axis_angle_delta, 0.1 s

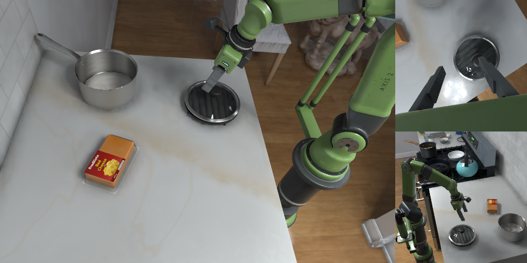R 332 -184 1072, 26 -14 -96, -44 -90 1, 75. Camera 495 386 1595, -16 -59 -79, -99 8 14

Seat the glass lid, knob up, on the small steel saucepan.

position: -1.7 -2.3 -1.9; rotation: -0.21 -0.53 -0.82 7.9; gripper: 7.2
